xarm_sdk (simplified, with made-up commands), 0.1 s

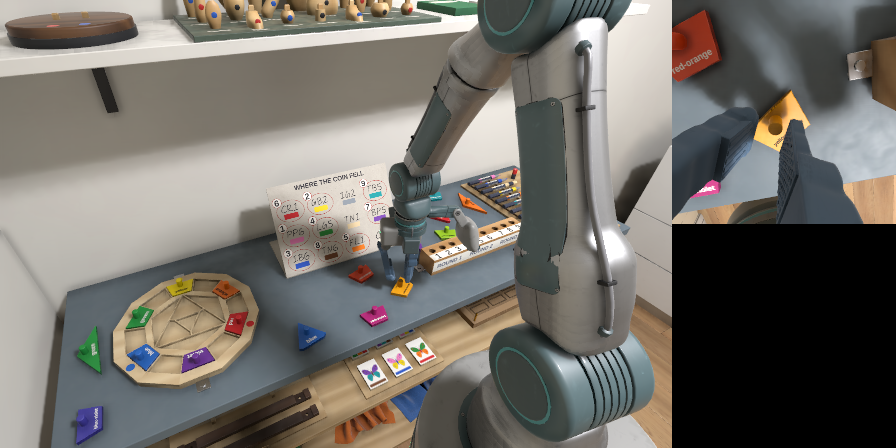R 357 -205 866, -4 -2 -100, -76 -64 4, 22. Base. Camera 68 364 1467, 53 -61 -59, -75 -66 1
arm.set_servo_cartesian([356.9, -205.5, 865.7, 177.7, 0.5, -49.8])
arm.set_gripper_position(208)
base.move(0.0, 0.0, 0.0)

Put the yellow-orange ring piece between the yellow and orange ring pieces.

arm.set_servo_cartesian([357.0, -206.2, 844.9, 177.8, 0.4, -49.8])
base.move(0.0, 0.1, 0.0)
